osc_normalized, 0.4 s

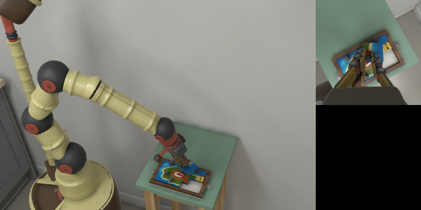R 449 -184 99, 35 11 -93, 27 -96 -1, 13. Camera -56 -1113 1313, 30 70 -65, 90 -44 -5

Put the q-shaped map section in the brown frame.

[-0.045, -0.300, -0.044, 0.001, 0.008, 0.456, 1.00]
